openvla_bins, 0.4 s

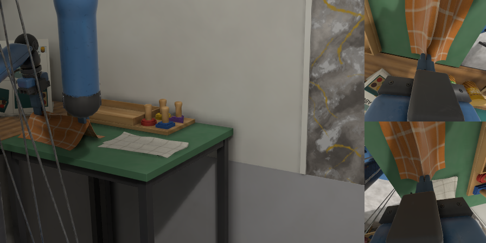R -309 -9 1835, 8 92 37, 57 -35 75, 3. L -476 -36 1948, 9 93 36, -56 35 -75, 3. Base. Camera 1360, -2 -96 -27

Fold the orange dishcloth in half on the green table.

113 97 96 148 125 112 11 110 98 91 148 125 113 14 128 128 128
